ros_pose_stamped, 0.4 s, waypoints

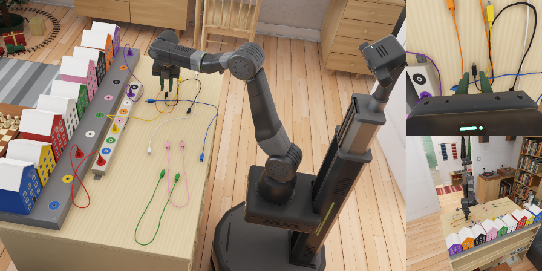R 579 -253 910, 0 0 -100, -100 -5 0, 24. Base. Camera 299 1066 1962, 6 -71 -70, -99 -15 7
pose: {position: {x: 0.5790, y: -0.2530, z: 0.9097}, orientation: {x: -0.725, y: 0.689, z: 0.000, w: 0.001}}
gripper: {position: 0.0239}
base: {forward: 0.0000, left: 0.0000, turn_left: 0.000}

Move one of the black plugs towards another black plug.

pose: {position: {x: 0.5790, y: -0.2530, z: 0.8817}, orientation: {x: -0.724, y: 0.690, z: 0.001, w: -0.003}}
base: {forward: -0.0004, left: -0.0001, turn_left: 0.000}
